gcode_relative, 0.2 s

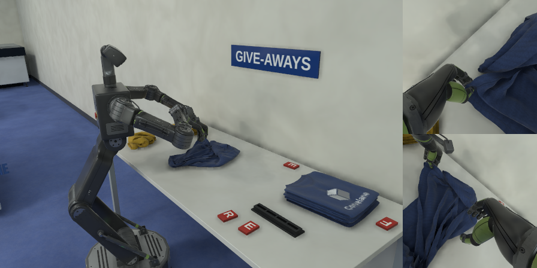R 439 -85 157, 1 1 -100, 98 21 1, 55, tips 15 12 125, 21 81 126, 4 82 126, -13 82 122, -28 84 109. L 598 200 42, -4 -2 -100, -98 -18 4, 0, tips 16 -47 121, 21 -58 126, 5 -55 124, -12 -50 122, -28 -53 110. Base. Camera -134 -1763 828, 33 88 -34, 93 -36 -3

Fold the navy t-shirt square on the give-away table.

T1 G91 G1 X-0.1 Y0.3 Z0.1 A0.0 B0.0 C0.0 S55.3
T2 G91 G1 X-3.0 Y-11.5 Z-0.1 A0.1 B-0.2 C-1.7 S0.0
M100 (base) 9.4 -9.4 2.1
